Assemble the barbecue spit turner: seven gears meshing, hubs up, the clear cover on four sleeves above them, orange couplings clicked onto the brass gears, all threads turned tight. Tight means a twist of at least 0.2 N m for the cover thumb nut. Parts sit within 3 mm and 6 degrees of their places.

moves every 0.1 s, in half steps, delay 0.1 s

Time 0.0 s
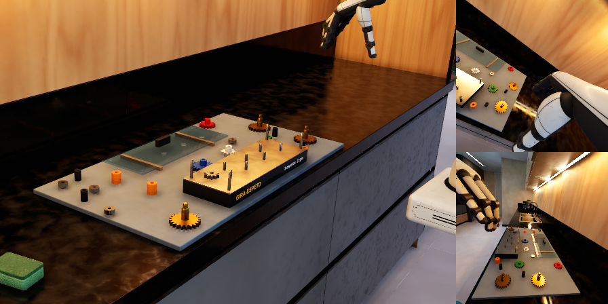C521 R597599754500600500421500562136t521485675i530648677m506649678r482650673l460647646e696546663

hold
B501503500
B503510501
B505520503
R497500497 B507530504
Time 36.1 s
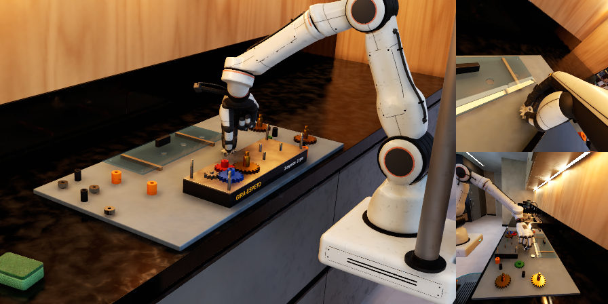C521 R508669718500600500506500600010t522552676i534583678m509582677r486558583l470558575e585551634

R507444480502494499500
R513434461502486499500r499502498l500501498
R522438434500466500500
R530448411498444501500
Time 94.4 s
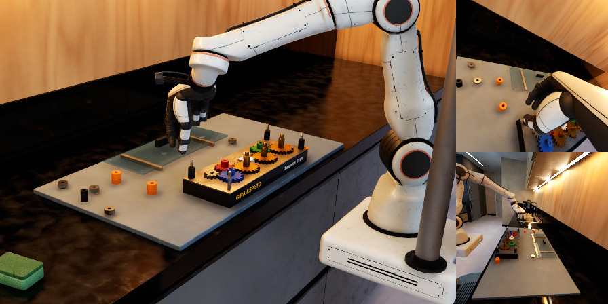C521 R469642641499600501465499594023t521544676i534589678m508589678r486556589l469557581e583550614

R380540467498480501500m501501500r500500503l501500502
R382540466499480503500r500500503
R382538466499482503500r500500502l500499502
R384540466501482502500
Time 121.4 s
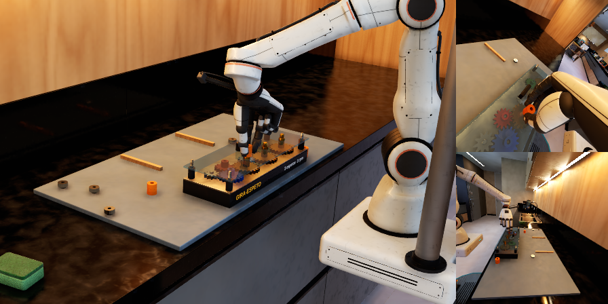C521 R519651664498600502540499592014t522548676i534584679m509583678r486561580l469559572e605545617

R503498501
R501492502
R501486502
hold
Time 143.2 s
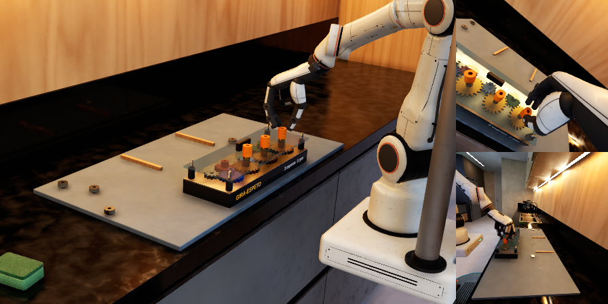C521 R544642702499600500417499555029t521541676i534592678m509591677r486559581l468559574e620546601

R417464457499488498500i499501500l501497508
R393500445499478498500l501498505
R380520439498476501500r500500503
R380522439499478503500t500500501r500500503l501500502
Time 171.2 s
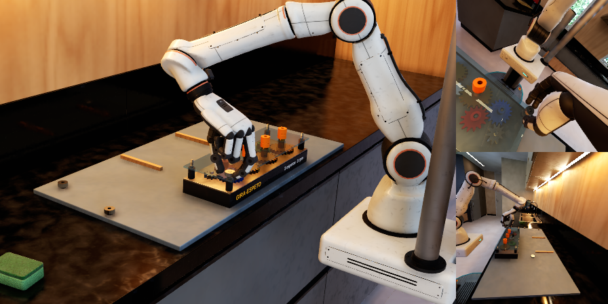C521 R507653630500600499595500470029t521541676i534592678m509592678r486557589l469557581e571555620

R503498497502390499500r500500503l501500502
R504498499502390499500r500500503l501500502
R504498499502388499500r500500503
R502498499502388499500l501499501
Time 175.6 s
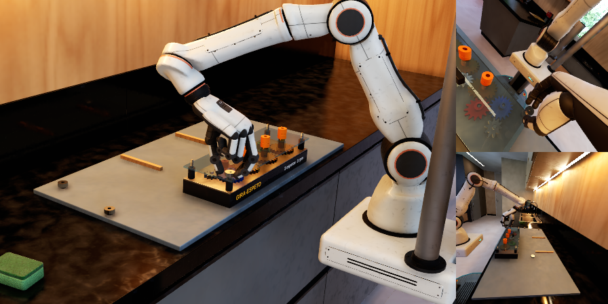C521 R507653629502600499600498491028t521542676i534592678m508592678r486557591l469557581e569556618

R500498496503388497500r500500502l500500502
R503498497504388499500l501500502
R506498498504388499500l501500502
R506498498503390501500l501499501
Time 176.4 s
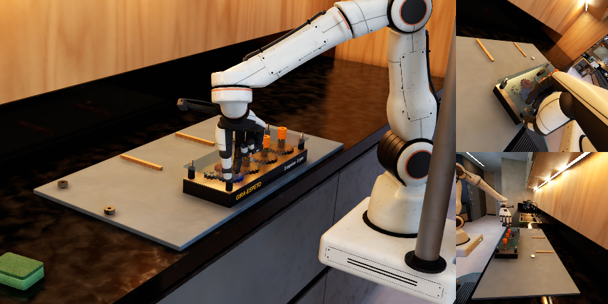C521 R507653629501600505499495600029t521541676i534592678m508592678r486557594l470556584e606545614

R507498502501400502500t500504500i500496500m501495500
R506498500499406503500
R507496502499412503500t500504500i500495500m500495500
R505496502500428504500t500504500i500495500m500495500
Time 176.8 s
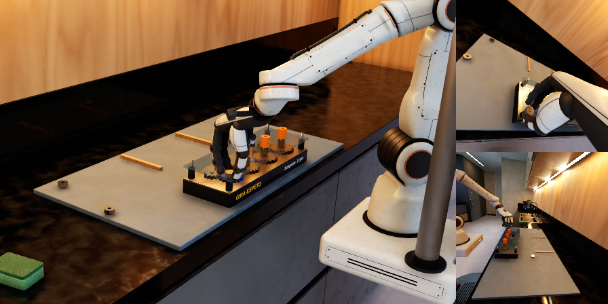C521 R508654628499600504432496573022t521545676i534588678m509588678r486557594l469555585e630546618

R503496503498452505500i500495500m499500500
R503498501499496503500t500503501i499500500m500501500
R502500499499538503500t501507498i498496498m500495498r500500499l501500499
R499500498499566503500t502519493i497489496m500487495r500500496l501501496
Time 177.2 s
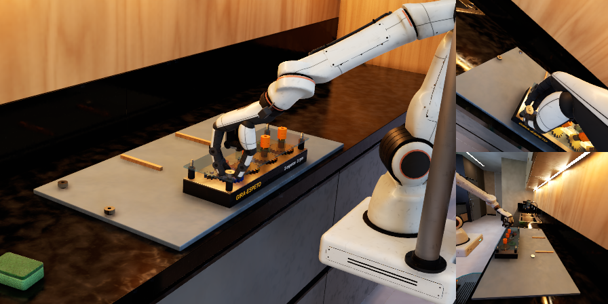C521 R508653629497600503418495557019t521547677i534587679m509588678r486557594l469555585e633547617

R497500499500584500500t504530488i497482494m499481492
R496500500502592499500t504532487i497481494m499482492r500500496l501501496
R496498500501600497500t503533487r500500496l501501497
R496498500499604498500r500500496l501501497
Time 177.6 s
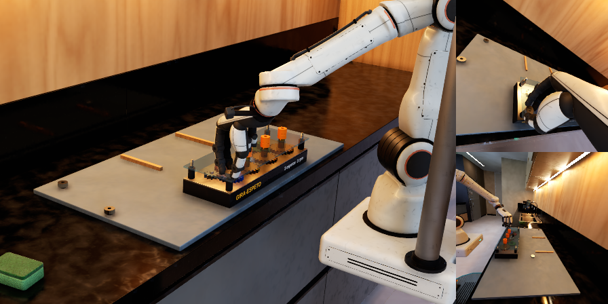C521 R508653628498600505468494595015t521548676i534585678m509584678r486557589l470557580e611544615

R496500501499608498500m499483492r500501496l500501497
R497498503499610498500t505533487r500501496l500501497
R497498503499614496500
R498498505497612497500t507533487r499501496l500501497
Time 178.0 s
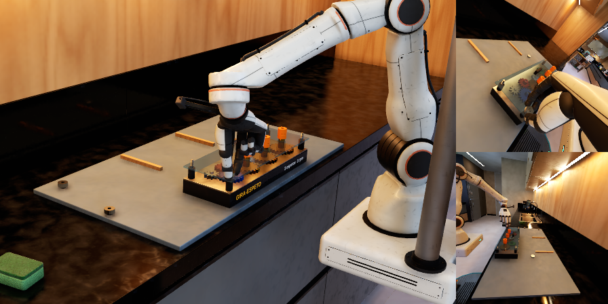C521 R507653629502600505547495588014t519548676i534584678m509585678r486558584l470558576e585549611

R498498505497612499500
R500498504497612499500i497485494r499501497l500501497
R501498504497614499500
R502498506498614501500t512533487m498482491r500502498
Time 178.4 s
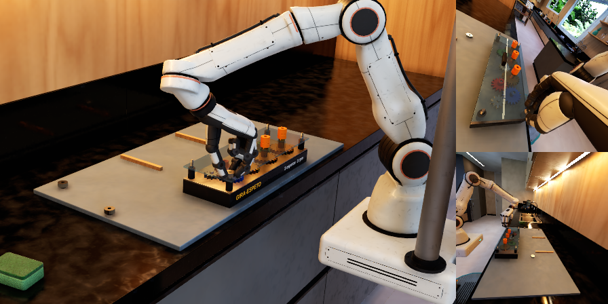C521 R507654629505600502597495524013t515549675i534583677m509585678r486559581l469559573e569556616

R504498505498614501500
R502496506496598501500t518532488m499481491r500502499
R503496507496572501500t522531488i496484494m500487494
R504496509499544503500t515528489i496484494
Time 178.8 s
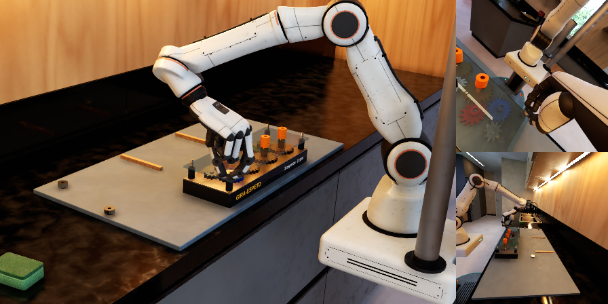C521 R507654628506600498587494452005t510554673i535584678m508577675r486560579l469559572e568557624

hold
R504496511499506503500
hold
Rt516516495
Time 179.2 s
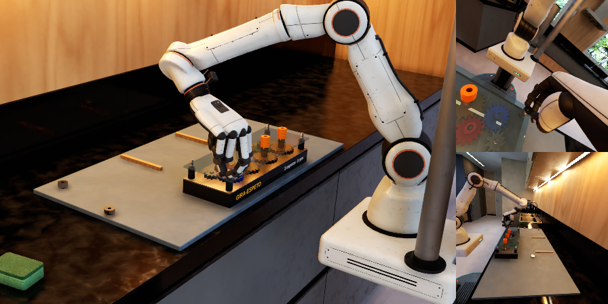C521 R507653628505600496580494440000t510568668i534584678m508577675r486561579l469559572e569556625

R502500512t513507498i497487495m500494496r500500501l501500501
R504498511t510492504i498496498m500503500r500497504l501498505
R502494512503486501500t507476507i499506500m501513502r500497508l501497509
R502492512503468501500t506472508i500509500m501516503r500496509l501497510
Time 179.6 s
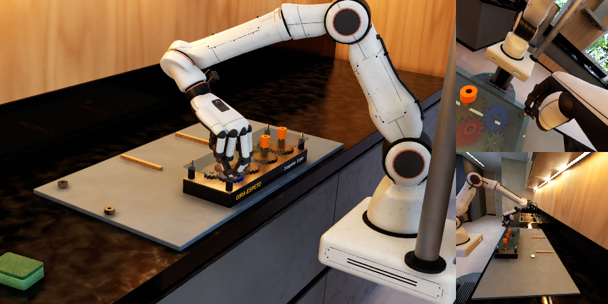C521 R507653628505600496580494441000t510567668i534584677m508578674r486559582l470558575e569556625

R500490511503444501500t508469509i500511501m501513503r500499510
R501492504500424500500t512475505i500506500m500506501l500499504
R501488497500412500500t507493501i500501500r500500503
R501488497502408499500t503502500r500501501
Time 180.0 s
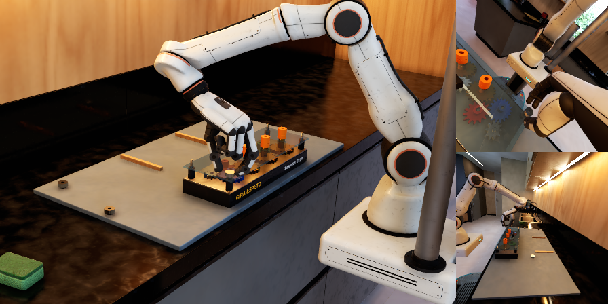C521 R507651630504600498598495483040t521533677i533595678m509594678r486557593l470556584e569556620

R501488497502410499500t499506499
R502488499502416499500
R500478500502444499500t499502500
R497466499502476499500
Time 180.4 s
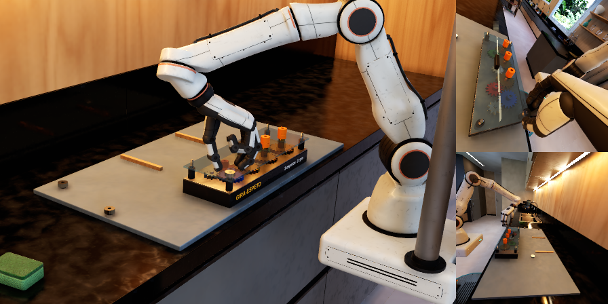C521 R507648630504600501590495544034t522538676i534594678m509594678r486557594l469555584e575553614

R481466495502482499500
R457478489499468498500
R429500478497448499500m500499500
R404520473496430501500
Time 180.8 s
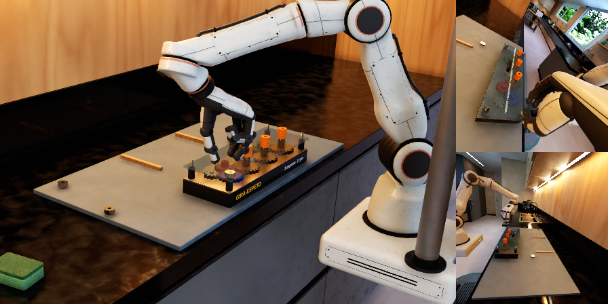C521 R500643628505600502579495561034t521539677i534594678m509594678r486557594l469555584e573554611

R386528467496420501500
R379530465495416504500
R377530464495414504500
R381528465496414506500
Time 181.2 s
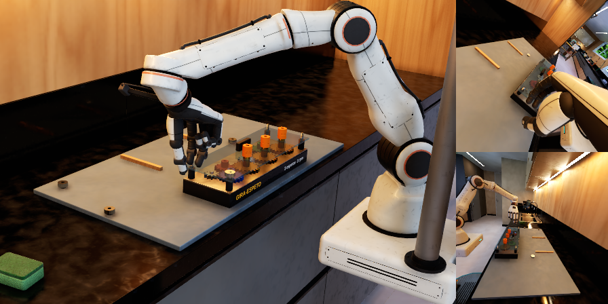C521 R475649620505600502531497595033t521539677i534594678m509593678r486557594l470555584e564560605

R381528465495414508500
R381528465495416508500
R393524468497426508500
R413518474497438508500
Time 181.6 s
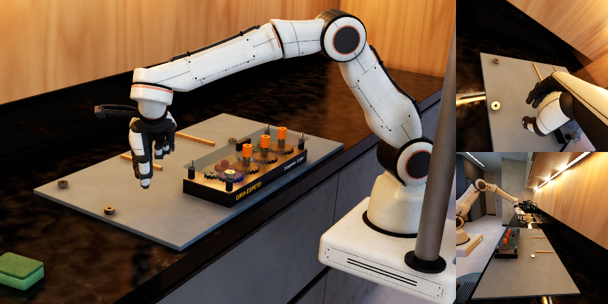C521 R449656613504600502470500595033t521539677i534594678m509593678r486557594l470555584e559564604

R437512481497452508500
R457508489497468508500
R476504494497482508500
hold
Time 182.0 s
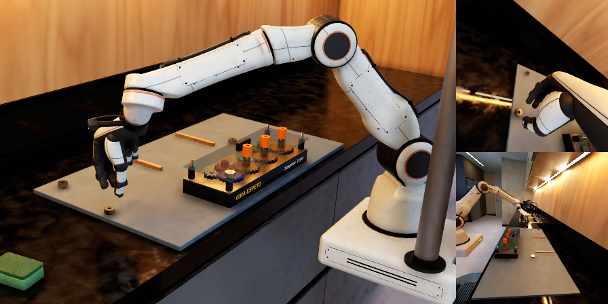C521 R436659609502600501442500582033t521539677i534594678m509593678r486557594l470555584e556566604

hold
R503498501499500503500
hold
R503508501
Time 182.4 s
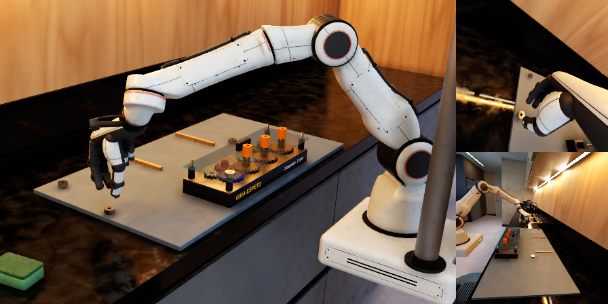C521 R436659609501600500441500581033t521539677i534594678m509593678r486557594l470555584e557565604

R503522501
R503538501
R503546501
R504544500
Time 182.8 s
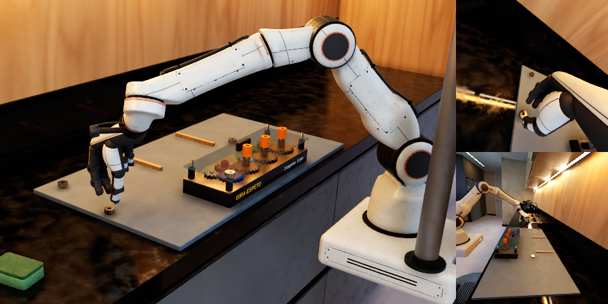C521 R436666609501600500441500581033t521539677i534594678m509593678r486557594l470555584e555567604

R504538500
R502524499
hold
hold
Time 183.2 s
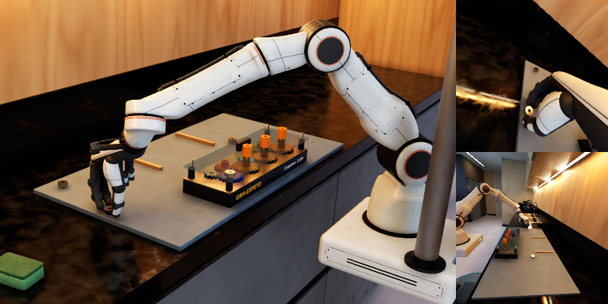C521 R436673609500600500441500581033t521539677i534594678m509593678r486557594l470555584e553568604

R504498500t500501500
Rt500506500i500496500m500495500
hold
Rt500506500i500496500m500495500
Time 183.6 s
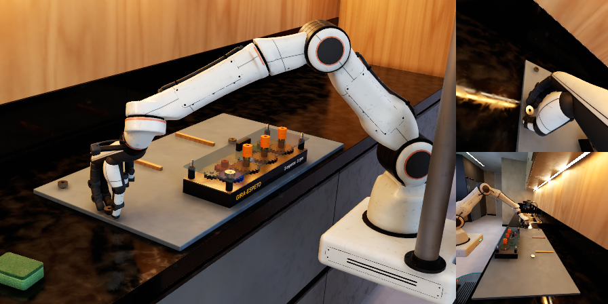C521 R436673609500600500441500581026t521543677i534591678m509590678r486557594l470555584e553568604

Rt500506500i500496500m500495500
Rt500506500i500496500m500495500
Rt500506499i500496500m500495500
Rt500501499i500495500m500500499
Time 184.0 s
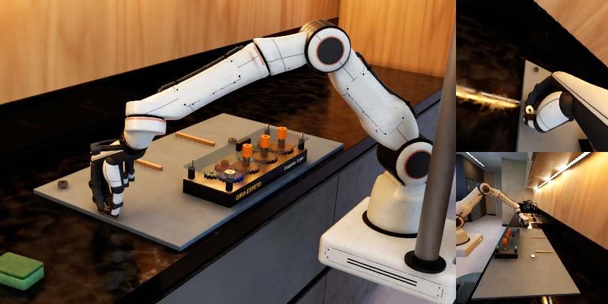C521 R436673609500600500441500581019t521546678i534586678m509586679r486557594l470555584e553568604

Rt500506498i499499500m500498499
Rt501512497i499497499m500495498r500500497l501501498
Rt502517496i499496498m500493498r500500496l501501496
Rt501513497m500494498r500500496
Rr500500496l501501496
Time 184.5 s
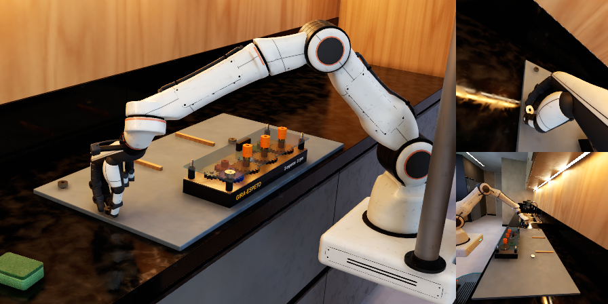C521 R436673609500600500441500581016t522548677i534587678m509585678r486557591l470556582e553568604

Rr500500496l501501497
Rr499500496l501501497
Rt500512496i499494498m499493497r499501496l500501497
R503488501t500513496r500501496l500500497
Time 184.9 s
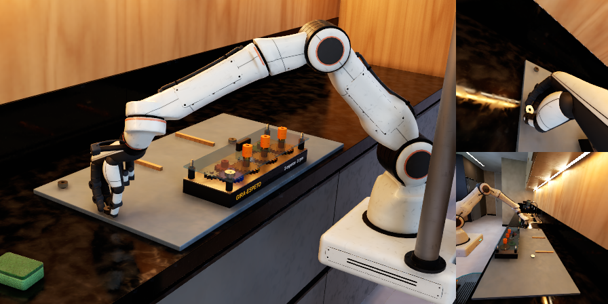C521 R436673609500600500441500581017t522548677i534587678m509586678r486557586l470557578e553568604

R505472502r500501496l500501497
R518454514501496502500r500501496l500501497
R539444530500492500500
R566446548498486501500t501513496i498493498r499502498l500501498
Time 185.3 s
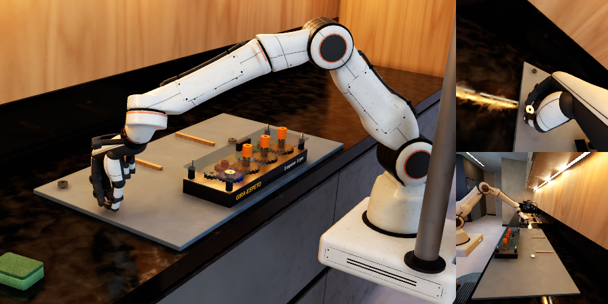C521 R438666611500600501439499579016t521548677i534586678m508585678r486558581l469559574e560563606

R584452562498482501500t501515496m500493497
R597454572500482500500m500492497r499502499
R597456572499482498500i499492498r500502499
R597456574499480498500
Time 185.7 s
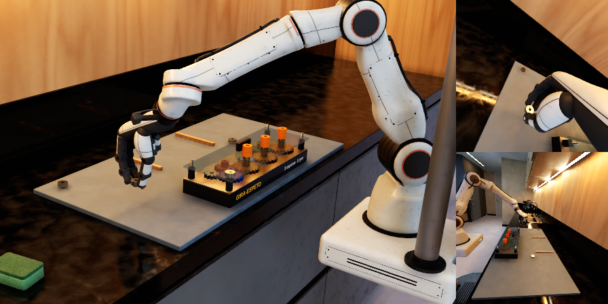C521 R456656624499600500429499571016t521549677i534587678m508585678r485560580l469560572e581550614

R597456574501480497500
R593458569501482497500
R579464560499484498500
R561472547499488498500
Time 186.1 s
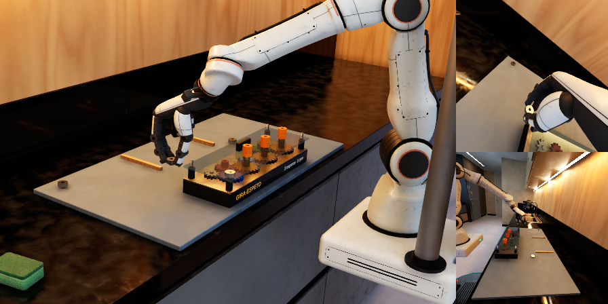C521 R475648639499600500420500559016t521549677i534586678m508585678r486561579l469560572e604545617

R543480533501492497500
R524488517
R509494507
hold
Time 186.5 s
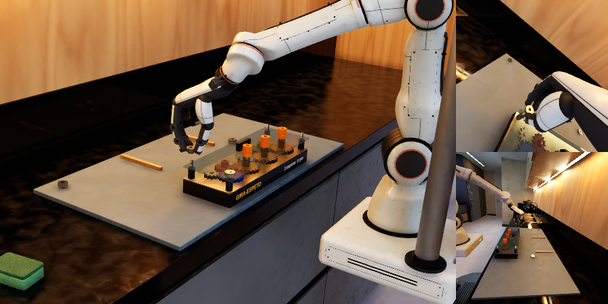C521 R483644645500600500417500555016t521549677i534586678m508585678r486561579l469560572e610544616

hold
hold
R503498501
R503500501
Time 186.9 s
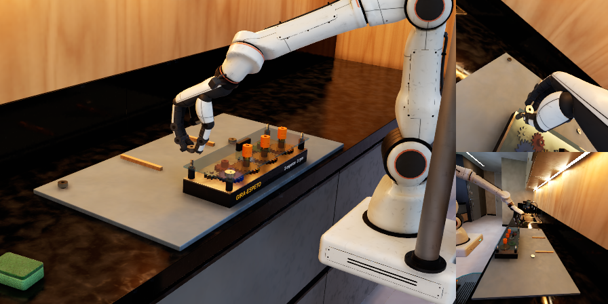C521 R483644645500600500417500555016t521549677i534586678m508585678r486561579l469560572e610544616

R504512500
R506522498
R504522499
R503518501501500502500
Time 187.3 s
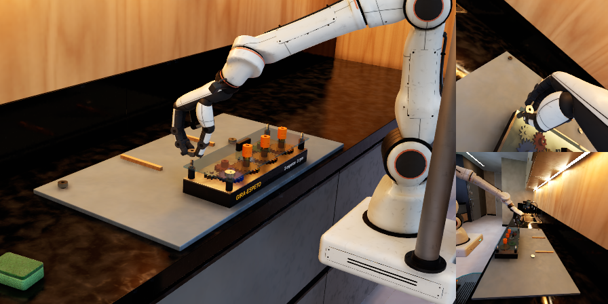C521 R484648645501600500417501555016t521549677i534586678m508585678r486561579l469560572e609544616

R501514504
R501512504
R503514501
R504518500
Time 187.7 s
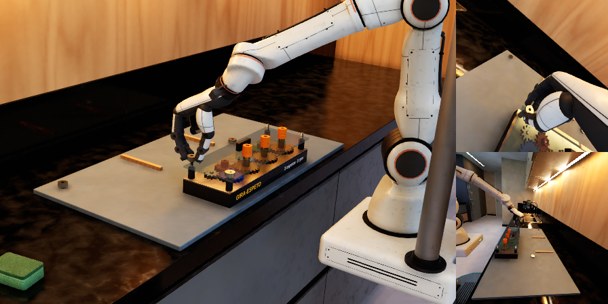C521 R483651645500600500417500555016t521549677i534586678m508585678r486561579l469560572e608545617

hold
R503502501
Ri498492497m500493497
hold
R503502501500504500500t500516495i498491497
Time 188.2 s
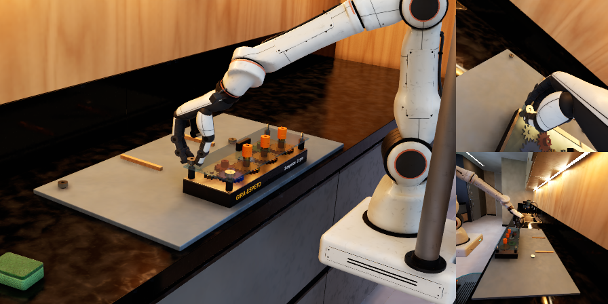C521 R484653645500600501417499555015t521549677i534586678m508585678r486561579l469560572e607545617

R500502500500522500500t500517495m500492497
R500502500499546498500i498490497
R500502500500568500500
R498502501500584500500
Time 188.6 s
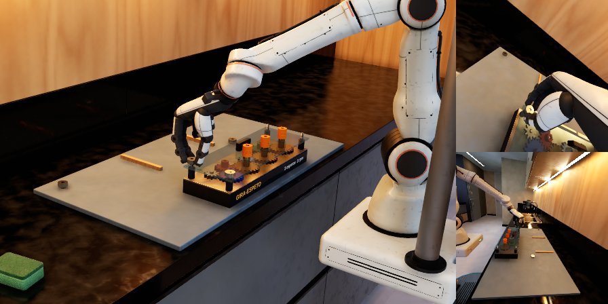C521 R483653645500600500432500573015t520548677i534586678m509585678r486561579l469560572e602545616

R498502501500594500500
R498502501501596497500
R499502503501598497500t503518494i498492497
R499502503499606498500
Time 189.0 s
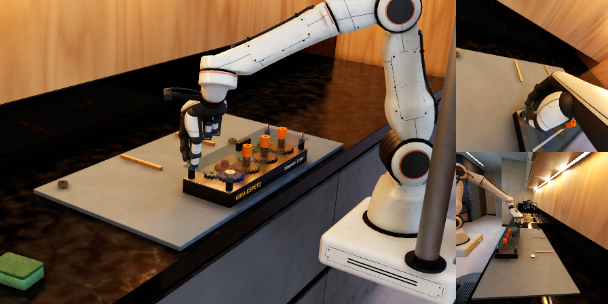C521 R483653645499600500494499600015t520548677i534585678m509584678r486561579l469560572e584549615

R499502503499608496500
R499500503499610496500
R500500504499614498500
R500502504497616499500
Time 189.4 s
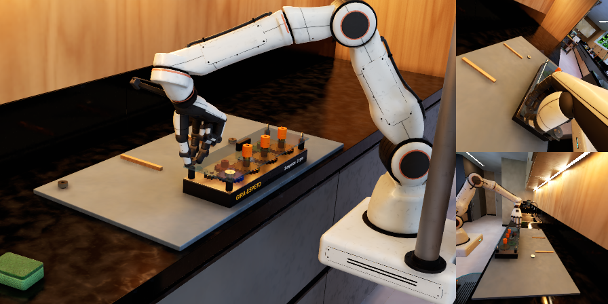C521 R483653645499600501569500573016t520548677i533585677m509584678r486561579l469560572e561561617

R501500504497614499500
R502500506497614499500
R502500506498608501500
R504500505498602501500
